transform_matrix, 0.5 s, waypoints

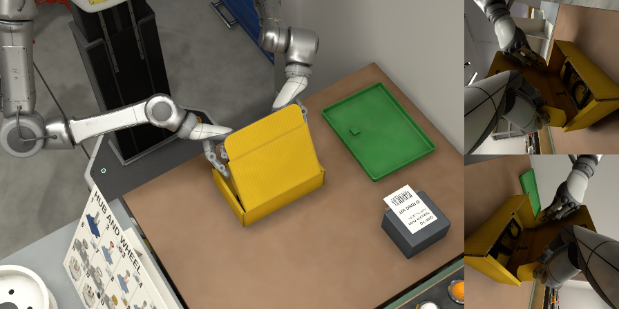R 560 2 143, 73 -9 -68, 20 98 9, 0, tips 16 35 133, 24 49 134, 6 50 133, -11 47 60. L 570 194 143, 74 1 -67, -10 99 -9, 0, tips 16 -36 133, 25 -50 134, 6 -51 133, -11 -47 60. Base. Camera 1364 -413 1646, -47 25 -85, 53 84 -5
right matrix: -0.652 0.202 0.731 0.560 0.204 0.975 -0.088 0.002 -0.731 0.092 -0.677 0.143; gripper: 0.000; thumb: 0.016 0.035 0.133; index: 0.024 0.049 0.134; middle: 0.006 0.050 0.133; ring: -0.011 0.047 0.060
left matrix: -0.666 -0.097 0.739 0.570 -0.131 0.991 0.013 0.194 -0.734 -0.088 -0.673 0.143; gripper: 0.000; thumb: 0.016 -0.036 0.133; index: 0.025 -0.050 0.134; middle: 0.006 -0.051 0.133; ring: -0.011 -0.047 0.060
base: 0.000 0.000 0.000

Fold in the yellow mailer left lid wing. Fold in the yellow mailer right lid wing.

right matrix: -0.483 0.172 0.859 0.547 0.193 0.977 -0.087 0.003 -0.854 0.123 -0.505 0.118; thumb: 0.018 0.054 0.126; index: 0.023 0.045 0.132; middle: 0.006 0.046 0.131; ring: -0.011 0.046 0.060
left matrix: -0.502 -0.070 0.862 0.557 -0.140 0.990 -0.002 0.195 -0.853 -0.122 -0.507 0.118; thumb: 0.018 -0.054 0.127; index: 0.023 -0.044 0.131; middle: 0.006 -0.046 0.131; ring: -0.011 -0.046 0.061
